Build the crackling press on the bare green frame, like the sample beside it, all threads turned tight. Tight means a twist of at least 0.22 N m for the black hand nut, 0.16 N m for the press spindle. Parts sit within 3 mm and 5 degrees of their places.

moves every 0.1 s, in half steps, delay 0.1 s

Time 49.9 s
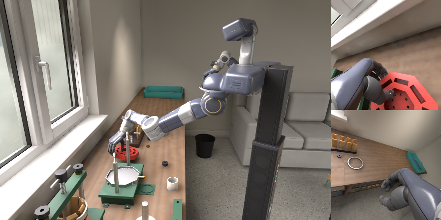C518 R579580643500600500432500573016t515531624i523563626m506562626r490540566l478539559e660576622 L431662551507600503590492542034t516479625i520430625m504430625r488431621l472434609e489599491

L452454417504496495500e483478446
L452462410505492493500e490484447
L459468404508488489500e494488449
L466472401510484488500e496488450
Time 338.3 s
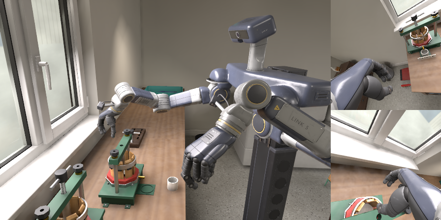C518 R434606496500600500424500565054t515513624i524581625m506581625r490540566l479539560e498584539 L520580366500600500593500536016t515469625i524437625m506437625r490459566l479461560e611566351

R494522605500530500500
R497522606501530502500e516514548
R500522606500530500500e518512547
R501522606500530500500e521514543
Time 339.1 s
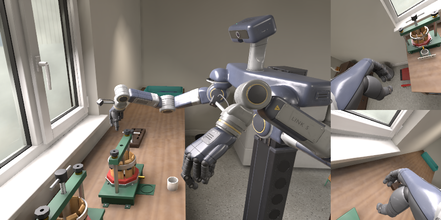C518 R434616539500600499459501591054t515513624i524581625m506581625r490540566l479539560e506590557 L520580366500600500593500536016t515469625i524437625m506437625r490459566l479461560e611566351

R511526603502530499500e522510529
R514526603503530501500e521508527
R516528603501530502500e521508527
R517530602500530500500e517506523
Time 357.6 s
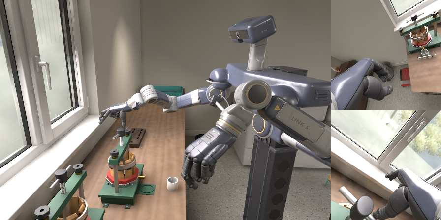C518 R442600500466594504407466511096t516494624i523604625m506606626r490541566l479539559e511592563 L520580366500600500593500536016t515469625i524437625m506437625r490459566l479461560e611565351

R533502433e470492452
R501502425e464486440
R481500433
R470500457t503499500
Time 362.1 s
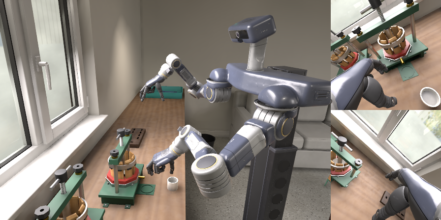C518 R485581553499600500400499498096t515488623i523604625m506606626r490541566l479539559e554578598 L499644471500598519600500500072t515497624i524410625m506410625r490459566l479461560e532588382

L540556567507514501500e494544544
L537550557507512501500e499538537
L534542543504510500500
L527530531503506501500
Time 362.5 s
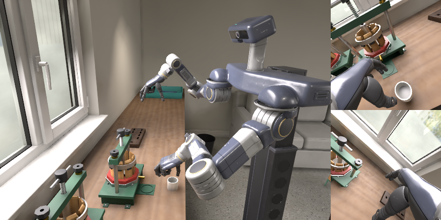C518 R485581553500600500400499498096t515488623i523604625m506606626r490541566l479539559e554578598 L507657486503597524599500489072t515497624i524410625m506410625r490459566l479461560e530598392

L519518519503502501500
L509508509
hold
hold
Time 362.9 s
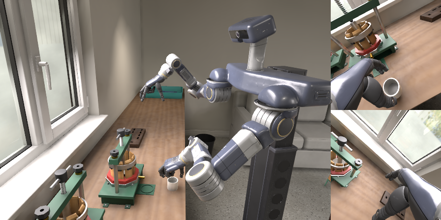C518 R485581553499600500400499498096t515488623i523604625m506606626r490541566l479539559e554578598 L511662491503597525599500487072t515497624i524410625m506410625r490459566l479461560e531602396

hold
hold
R503498496 L503498496
R504498495 L502498495
R504498495
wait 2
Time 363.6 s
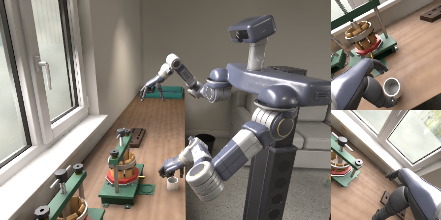C518 R485581553499600500400499498096t515488623i523604625m506606626r490541566l479539559e554578598 L511661490503597525599500487072t515497624i524410625m506410625r490459566l479461560e531602395

L504520500
L505540502e505514506
L505544502
L503536501
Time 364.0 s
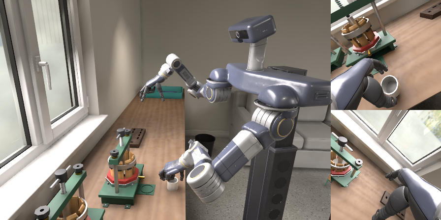C518 R485581553499600500400499498096t515488623i523604625m506606626r490541566l479539559e553578598 L511668491503597525599500487072t515497624i524410625m506410625r490459566l479461560e533605397

L504522500
hold
hold
Lt500496500i500504500m500504500
Lt500495500i500505500m500505500
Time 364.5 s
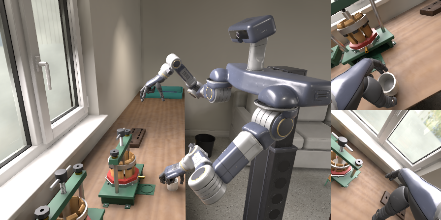C518 R485581553499600500400499498096t515488623i523604625m506606626r490541566l479539559e553578598 L512671491503597525599500487072t515497624i524410625m506410625r490459566l479461560e533606397

Lt500495500i500505500m500505500
Lt500495500i500505500m500505500
Lt500496500i500505500m500505500
Lt500496500i500505500m500505500
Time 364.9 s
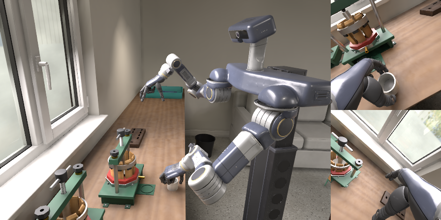C518 R485581553499600500400499498096t515488623i523604625m506606626r490541566l479539559e553578598 L512671491503597525599500487061t515491624i524416625m506415625r490459566l479461560e533606397

Lt500496500i500505500m500505500
Lt500496500i500505500m500505500
Lt500496500i500505500m500505500
Lt500501500i500502500m501500500
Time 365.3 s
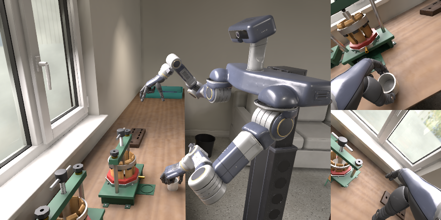C518 R485581553499600500400499498096t515488623i523604625m506606626r490541566l479539559e553578598 L512671491503597525599500487051t515487624i524422625m506421625r490459566l479461560e533606397

Lt500495500m500502500
Lt500488499i499504500m500504499r500500497l500500498
L502498499t501484498i499506499m500507498
L502488499i499507499r500500497l501500497
L502476499t501485498i499509499m500509498r500500497
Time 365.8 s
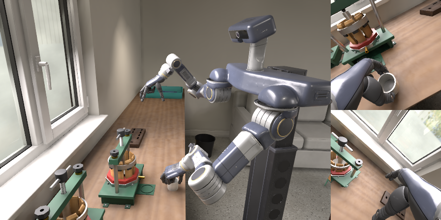C518 R485581553499600500400499498096t515488623i523604625m506606626r490541566l479539559e553578598 L512671491503597525599500487048t515485624i524423626m506422625r490459563l479461558e533606397

L501470497l501499497e490484498
L501470497r500500497
L502480499r500500497l500500498
Lt501484498l500500498
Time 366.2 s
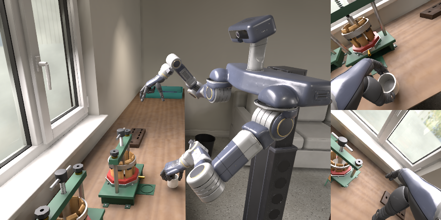C518 R485581553499600500400499498096t515488623i523604625m506606626r490541566l479539559e553578598 L512665491503597525599500487047t515486625i524424626m506423625r490459560l479460554e532604396

Lr500499497l500500498
hold
L501498497500498500500
L492496497500486500500r499499499l500499499
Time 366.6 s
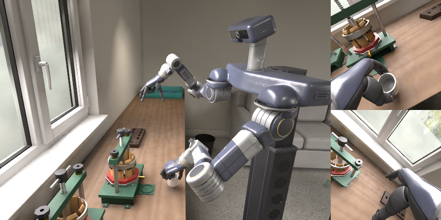C518 R485581553500600500400500498096t515488623i523604625m506606626r490541566l479539559e553578598 L512665491503597525599500487047t515486625i524424626m506423625r491459557l479460552e532604396

L484496495500474500500
L481496494500468500500e502518526
L479494495500464500500e500518530
L480494497500462500500r500499499l500499499e500518534
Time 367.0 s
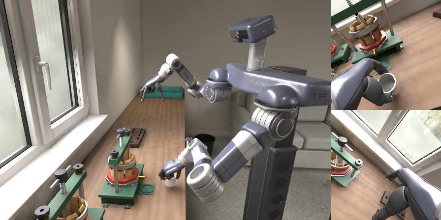C518 R485581553499600500400499498096t515488623i523604625m506606626r490541566l479539559e553578598 L507664490498597526600500507047t515486625i524424626m506423625r490458556l478459552e532608402

L482494496500462500500e500516534
L481494494501464502500e500514534
L481496494501464502500e500514534
L481496494500464500500e499510537
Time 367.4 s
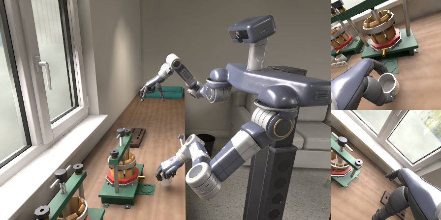C518 R485581553499600500400499498096t515488623i523604625m506606626r490541566l479539559e553578598 L502663489491597524594500535047t515486625i524424626m506423625r490457556l478458551e533611409

L482496496500464500500e498508539
L480496497500464500500e498506539
L479496495500464500500e498502539
L479496495501464502500e495500539
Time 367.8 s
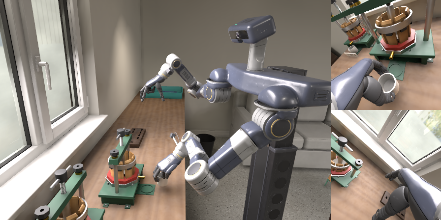C518 R485581553500600500400500498096t515488623i523604625m506606626r490541566l479539559e553578598 L497662489485597521580500560047t515486625i524424626m506423625r490457556l478458551e533612418

L482496496501464502500e495498539
L479496495500462500500
L479498495500462500500
L482500496501464502500
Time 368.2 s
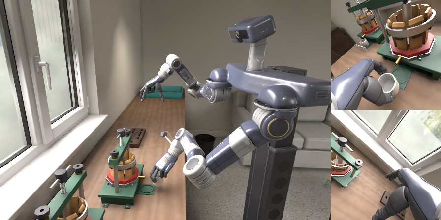C518 R485581553499600500400499498096t515488623i523604625m506606626r490541566l479539559e553578598 L493662488480596517562500578047t515486625i524424626m506423625r490457556l478458551e532612424

L482504496501464502500
L485510497500464500500
L492516497500466500500
L497520499501472502500
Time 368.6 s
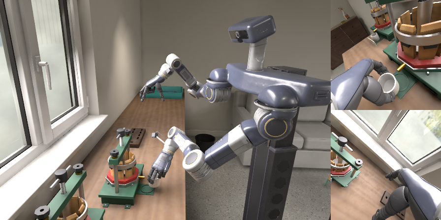C518 R485581553499600500400499498096t515488623i523604625m506606626r490541566l479539559e553578598 L488663487476596510538500593047t515486625i524424626m506423625r490457556l478458551e532611433

L502522499501478502500
hold
L504502498500498500500
L501500497
